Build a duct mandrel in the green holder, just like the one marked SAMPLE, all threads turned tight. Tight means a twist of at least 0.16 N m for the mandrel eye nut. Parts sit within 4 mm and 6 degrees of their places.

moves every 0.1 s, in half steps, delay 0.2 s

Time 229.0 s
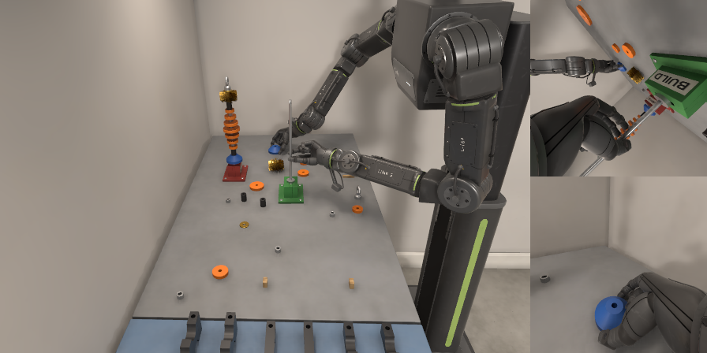C529 R504660593449582475456500590037t513504604i513572605m505537562r492534556l482533551e582571607 L515630511400504508491492401013t513475604i522450606m503451605r492467550l484471550e609614433

Rt500513499i501487499m500500497r500500498l501500498 L490476389519494476500i499494500m501495500l500499500
R501496497r500500498e511506499 L461472375523494471500i499498500r500500502
R501480497501498502500m500500497r500500498l500500498e516496505 L443472371527496469500l500499500
R501456497501496502500e524482514 L436474371528498469500
R496424493501488502500m500500497r500500498l500500498e524460523 L439474372530500468500r500500501
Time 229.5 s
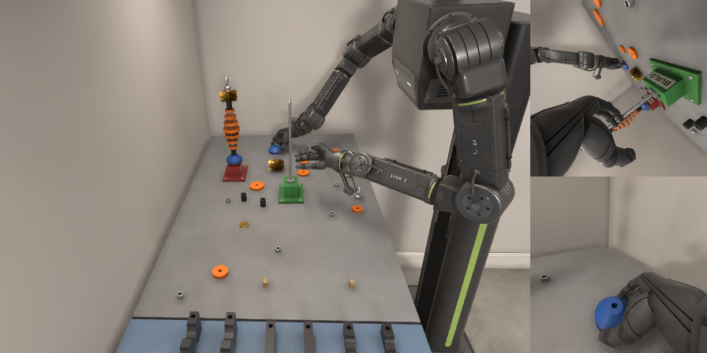C529 R504660593449582475456500590035t513506604i513570605m505537558r492533552l483533547e584572607 L519627496401515507494501400043t512488604i520433605m505433606r492467554l483469551e611612416

R488400482500480500500 L442476372531500465500l500499500
R476386465500468500500m500500498r500500498l500501498 L451478377529500461500
R468384449498460501500 L459484383525498459500
R463386436498456501500 L477494396524496457500l500500499
R462390427498452501500t501513500m500501499r500501499l500501499 L497502408522494456500
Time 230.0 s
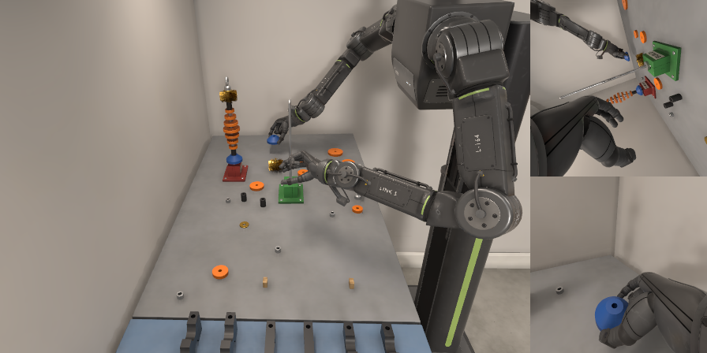C529 R502646591451582471448500585035t513506604i513570605m505537554r492533550l482533545e588565611 L507623470408536512497523403043t513488604i520433605m505433606r492467555l482468551e597601390

R469394423498450501500 L519510430519492455500
R476398422498450501500 L538518452518492454500
R483402423498450501500 L546524475516492455500
R488404424500450500500r500501499 L549530494515490453500
R495406425500450500500 L541532512515490453500
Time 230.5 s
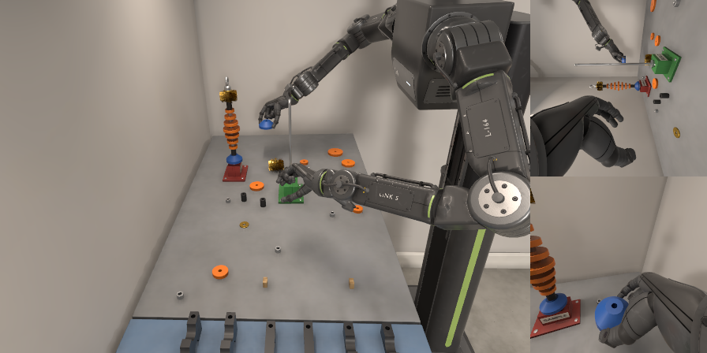C529 R496625577463582456424500565036t513506605i513570605m505538553r492534548l482535543e588555614 L507625454422561516510536407043t513488604i520433605m505433606r492467555l482468550e592585374

R502404424498450501500 L532532526515488453500
R511406421498450501500 L517530536513488454500
R519406421498450501500r499501500 L502526540513488454500
R527406419498450501500 L487522543513488454500
R534406417498450501500 L476518543513486454500
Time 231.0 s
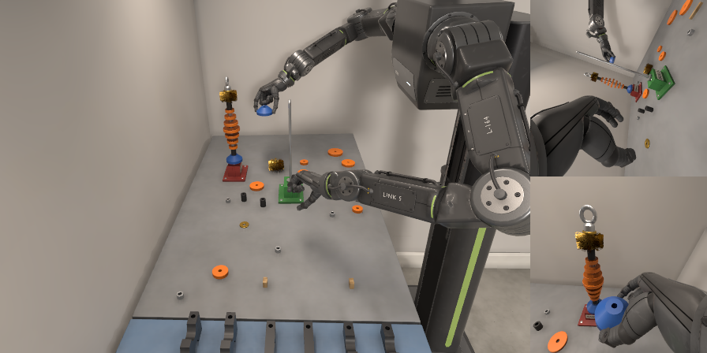C529 R495606561480582447407500536036t513506605i513570605m505538553r492535547l482535543e587549615 L515632456444581519529540413043t513488604i520433605m505433606r492467555l482468550e591584373

R543408412498450501500 L468516541513486454500
R549410407498450501500 L465512540513486454500
R553420400500454500500 L461510537513486454500
R551432397499458498500e458490491 L458510536513486454500
R545450403499466498500 L456510536513484454500e444524547
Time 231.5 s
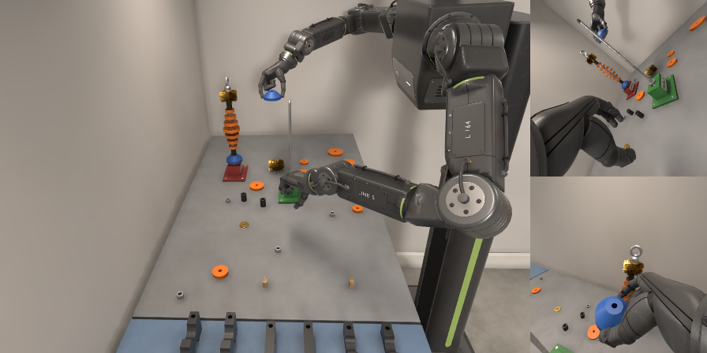C529 R502588545498582443400499503036t513506605i513570605m505538553r491536547l482535543e586545615 L511636464471593523550535421043t513488604i520433605m505433606r492467555l482468550e580590379

R534464413499476498500 L454510537514484456500
R523480437 L454510537514484456500
L452510538514484456500
L450512541514484456500
L446514543514482456500
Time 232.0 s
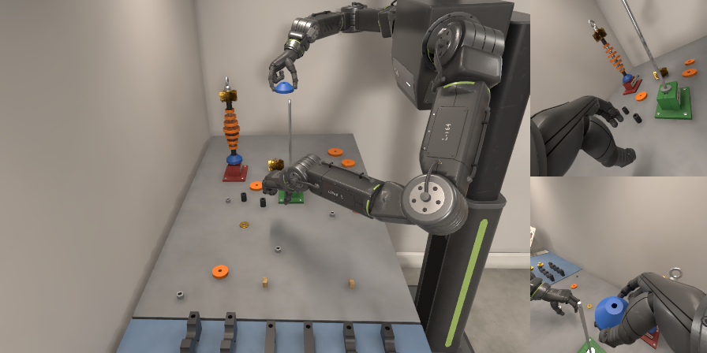C529 R510578527510582444402500482036t513506605i513570605m505538553r491536547l482535543e578545613 L502639472498595530567524430043t513488604i520433605m505433606r492467555l482468550e569594388

R504498498 L444520547517482456500
L441526551515482457500
L449534553515486465500
L461538553511490474500
L476532540507494485500
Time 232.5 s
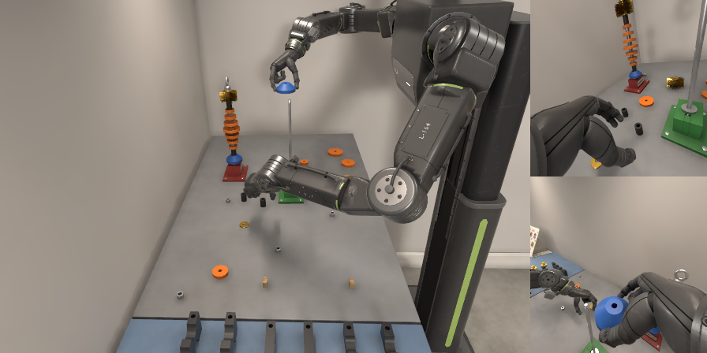C529 R511578525511582444402500481036t513506605i513570605m505538553r491536547l482535543e577545613 L492643481523588542580507440043t513488604i520433605m505433606r492467555l482468550e557597402

hold
L498508508
L500502500500498500500
hold
hold
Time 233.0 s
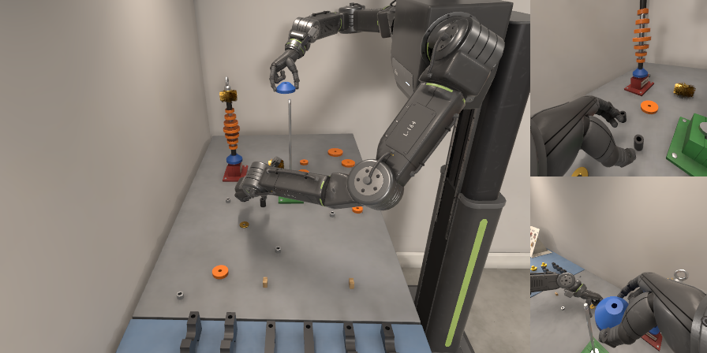C529 R511578525511582444402500481036t513506605i513570605m505538553r491536547l482535543e577545613 L487648489532582548583500444043t513488604i520433605m505433606r492467555l482468550e551598413

hold
hold
hold
R503498496
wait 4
Lt500502500i499498501m500502499
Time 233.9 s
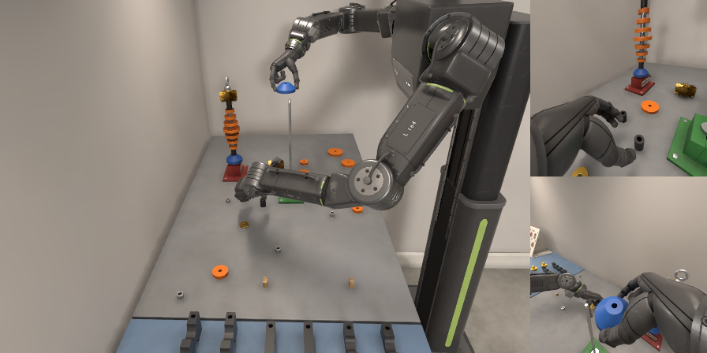C529 R511578525511582444402500481036t513506605i513570605m505538553r491536547l482535543e577545613 L486649489532582548583500444043t513488604i520433605m505433606r492467555l482468550e551598413

Lt500507501i498491501m500514492
Lt500515500i495484500m499525479
Lt500518499i495483499m500526465
Lt500515498i495488498m502516470
hold
Lm500502494
Lm500500495
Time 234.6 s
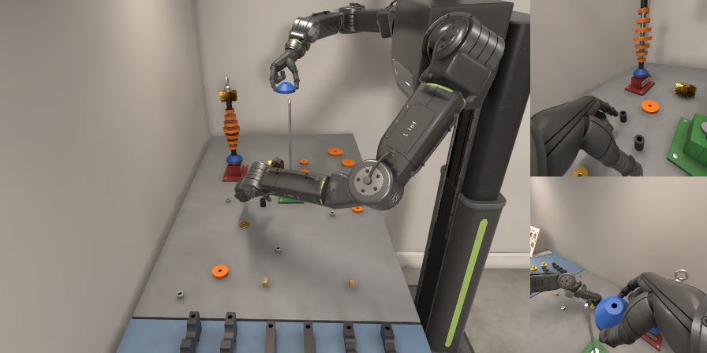C529 R511578525511582444402500481036t513506605i513570605m505538553r491536547l482535543e577545613 L486649489532582548583500444057t512507604i514413605m505462572r492467555l482468550e552598413

R503498496 L503500501t500494501i500502500
R504498475 L509510509t500489501i500507501
R507498446 L518522520t500486501i500512501
R510502426 L522536527t500487500i500510500
R511506421 L522544527t500488500
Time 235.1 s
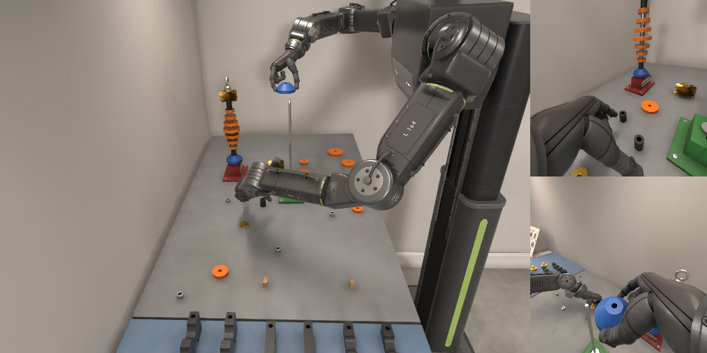C529 R511578524511582444402500481036t513506605i513570605m505538553r491536547l482535543e577545612 L487649489532582548583500444052t513505604i513417606m505463563r492467555l482468550e552599413

R509508438 L519544522t500487500i500507499
R508510464 L515538515t500489500i500509499
R505510484 L509526509t500497500i500511500
R504510495 Lt500498500i500505500
R504510498 L504504503t500498500i500505500
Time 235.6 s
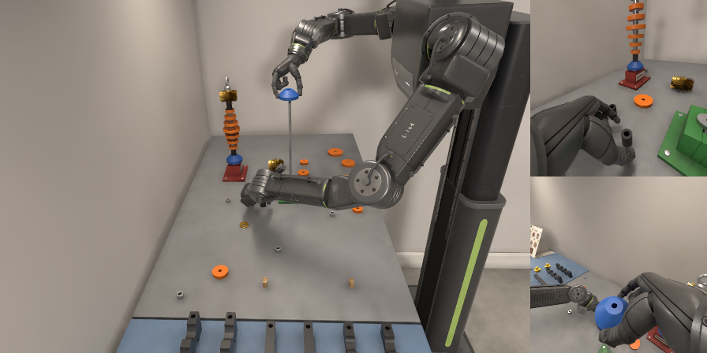C529 R512579512511582444402500481036t513506605i513570605m505538553r491536547l482535543e566549608 L490657494532582548583500444025t513485605i513432605m505463562r492467555l482468550e553601418

R504510498 Lt500497499
Lt500499500i500501500
R501508497 Lt500498500i500502500
Lt500494499i500507499m500500499r500499499l500499499
Lt500499500i500501500m501500500r500499500l500499500
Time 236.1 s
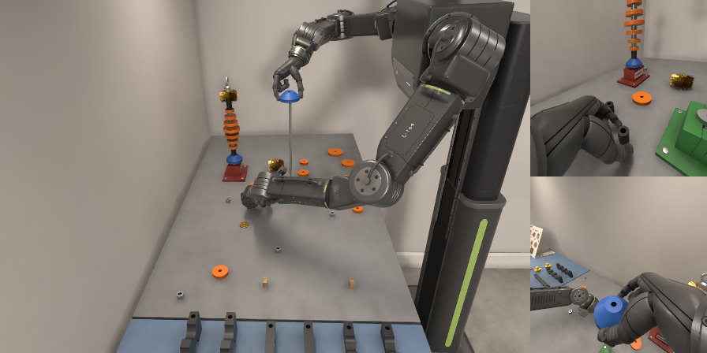C529 R513581511511582443402500481036t515506605i513570605m505538553r491536547l482535543e566550607 L491659495532582548583500444018t513482604i513439605m505463562r492467555l482468550e553602420

Rt497513499 Lt500501500m500500501
Lm500500501r500500501l500500501
hold
R504496498
R504486498 Lt500501500
R502482499
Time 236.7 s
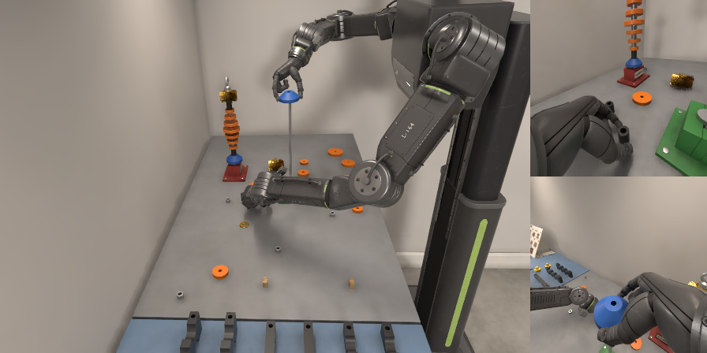C529 R513581511511582443402500481035t515506605i513570605m505538553r491536547l482535543e566550607 L491659495532582548583500444016t513481604i513441605m505464563r492466556l482467550e553602420

R502480499
R500486521
R498490547
R496496568
R495498578
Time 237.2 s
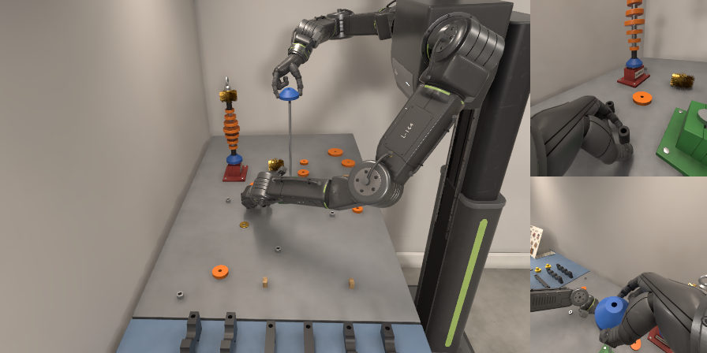C529 R513578511511582444402500481035t512506605i513570605m505538553r491536547l482535543e566548608 L490659495532582548583500444017t512482604i513440605m505464563r492466556l482467550e554602419

R495498562
hold
R501498513
hold
hold
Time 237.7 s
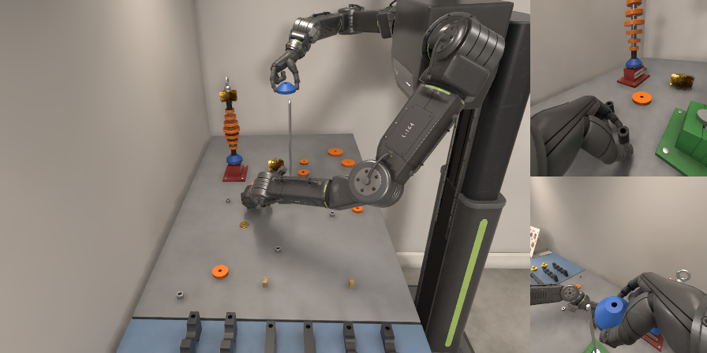C529 R511578524511582443402500481035t512506605i513570605m505538553r491536547l482535543e577546612 L491659495532582548583500444017t512482604i513440605m505464563r492466556l482467550e554602419

hold
R506498469
R509500441e451506481
R511504421
R511508421
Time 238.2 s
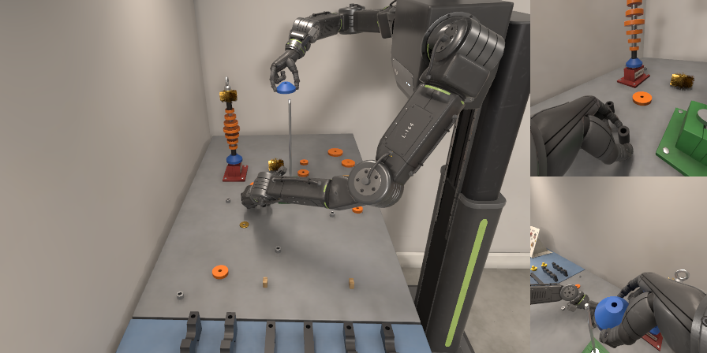C529 R511578524511582443402500481035t512506604i513570605m505538553r491536547l482535543e577546612 L491659495532582548583500444017t512482604i513440605m505464563r492466556l482467550e553602419

R509510442
R507510467
R504510486
R503510496t502513499i501487499
R502510499
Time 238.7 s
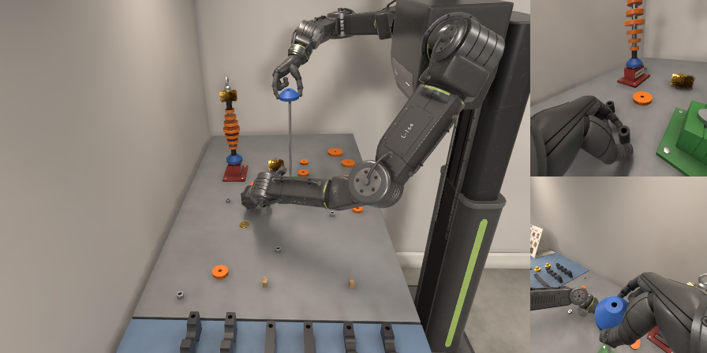C529 R513579511511582444402500481035t512506604i513570605m505538553r491536547l482535543e566548608 L490659495532582548583500444017t512482604i513440605m505464563r492466556l482467550e553602419

R502508499
hold
R504502498
hold
hold
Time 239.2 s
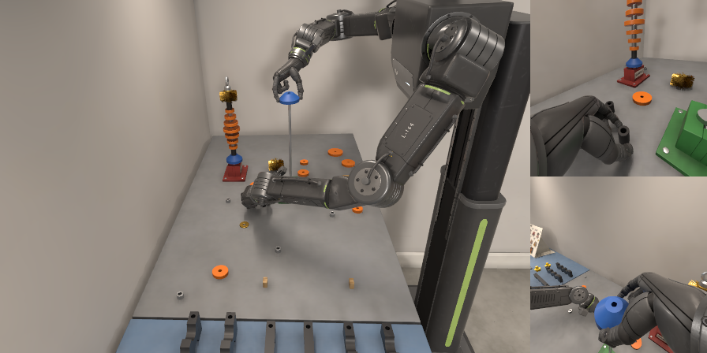C529 R513581511511582443402500481035t514506604i513570605m505538553r491536547l482535543e566549607 L491659495532582548583500444017t512482604i513440605m505464563r492466556l482467550e554602419

hold
R502526499 Lt500498500i499502500
R502556499 Lt500496500i499505500
R504592498 Lt500496500i500505500
R504614498 Lt500496500i500506500
R504628498 Lt500497500i501506500
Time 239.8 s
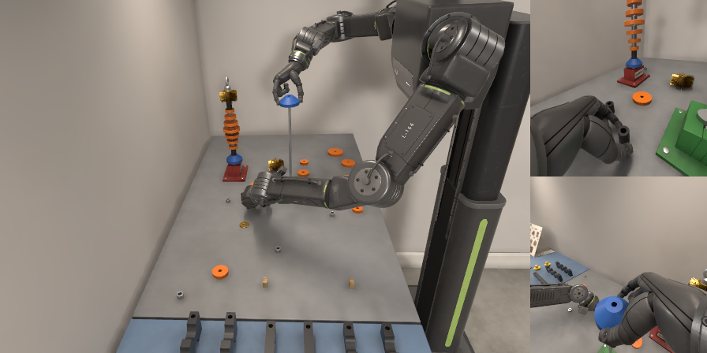C529 R513585511511582444402500481035t514506604i513570605m505538553r491536547l482535543e567551607 L491659495532582548583500444014t512480604i512442605m505464563r492466556l482467550e554602419

R504634498 Lt500497500i501505500
R504638500e504558482 Lt500497500i501506500
R504638500501500502500t499513499 Lt500499500i500503499
R504638500 Lt501494498i501507497m500500498r500500499l500500499
R504638498 Lt501489497i502510496m500500497r500500497l500500498
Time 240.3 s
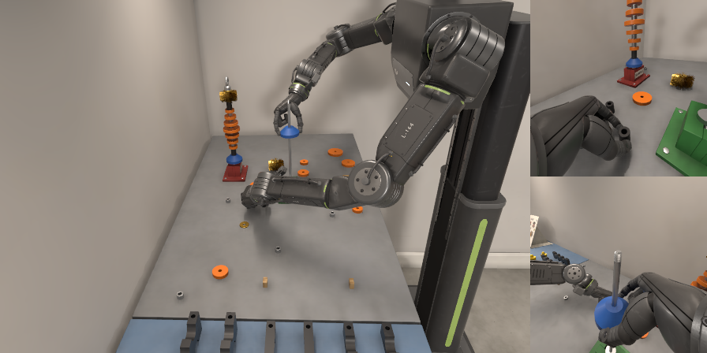C529 R513610511511582443402500481035t514506604i513570605m505538553r491536547l482535543e568562605 L491659495532582548583500444007t513476604i513449606m505464563r492466556l482467550e554602419

R504630498 Lt501488496i502510496l501500498
R504620498 Lt501488497i501510497m500500497l501500498
R504598500 Li501511496m500500497r500500498l501500498
R504574498 Lr500500498l500500498
R504544498 Lm500500497r500500498l500500498
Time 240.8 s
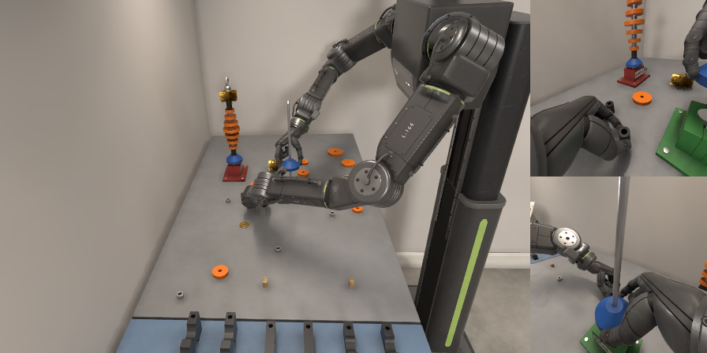C529 R513635511511582443402500480035t512506604i513570605m505538553r491536547l482535543e569575599 L491659495532582548583500444006t513475604i514451605m505463560r492466553l482467548e554602419

R502522499t502513499
Lm500500497r500500498l500500498
R502502499
hold
Lm500499498r500499498l500499499
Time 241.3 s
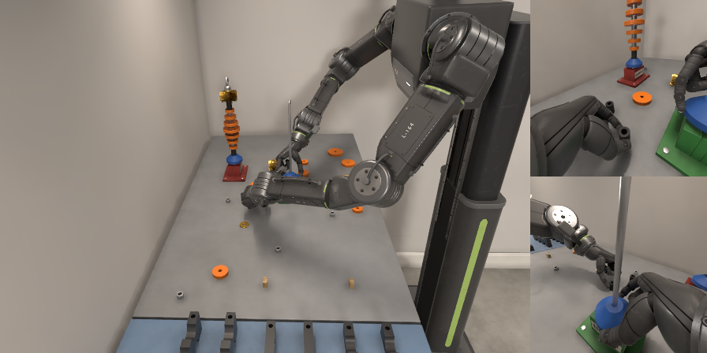C529 R513647511511582443402500481036t513506604i513570605m505538553r491536547l482535543e570580596 L491659495532582548583500444006t513475604i513451605m506463555r492466550l482467545e554602420

R502498499
hold
hold
Lr499499499l500499499
hold
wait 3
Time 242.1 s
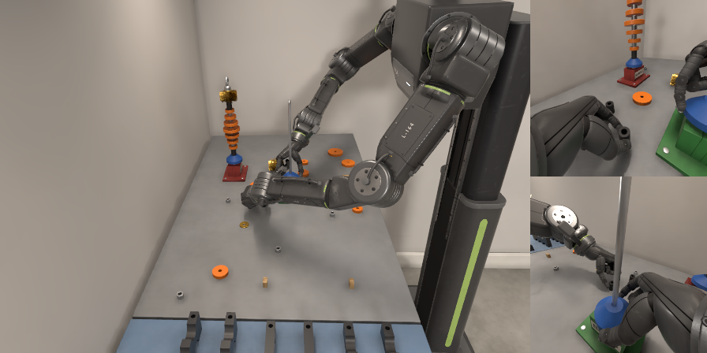C529 R513647511511582444402500481035t514506604i513570605m505538553r491536547l482535543e570580596 L491659495532582548583500444006t513475604i513451605m506462553r491465547l482465543e553602420

L502494499
Rt500506500i500494500 L504474498
R502500499t500499500i500501500 L504450498
L504418500
R501500506t500499500i500502500 L506392499
R497496529t500498500i500502500 L512374498
R492492557t500497500i500503500 L519364497
